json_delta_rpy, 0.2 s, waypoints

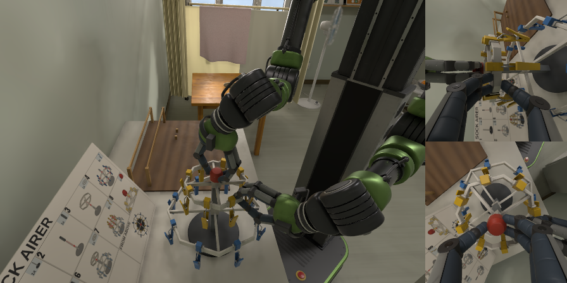R 576 -58 255, 0 0 -100, -42 91 0, 22, tips 0 -21 145, 12 19 145, -12 18 145. L 559 23 221, 21 -95 -25, -5 25 -97, 10, tips 0 15 145, 12 -12 147, -12 -13 146. Base. Camera 869 262 662, -53 -61 -58, -77 64 3

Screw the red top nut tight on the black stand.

{"right": {"position": {"x": 0.1, "y": 0.0, "z": 0.4}, "rotation": {"roll": 0.0, "pitch": -0.2, "yaw": 0.2}, "grip": 0.22, "thumb": {"thumb_x": 0.0, "thumb_y": -3.3, "thumb_z": 0.1}, "index": {"index_x": 0.0, "index_y": 3.2, "index_z": 0.3}, "middle": {"middle_x": 0.0, "middle_y": 3.4, "middle_z": 0.3}}, "left": {"position": {"x": -0.3, "y": 0.1, "z": 0.2}, "rotation": {"roll": 0.3, "pitch": 0.1, "yaw": 0.2}, "grip": 0.12, "thumb": {"thumb_x": 0.0, "thumb_y": 3.5, "thumb_z": 0.2}, "index": {"index_x": 0.0, "index_y": -3.4, "index_z": 0.1}, "middle": {"middle_x": 0.0, "middle_y": -3.2, "middle_z": 0.0}}, "base": {"forward": 0.3, "left": 0.3, "turn_left": 0.0}}
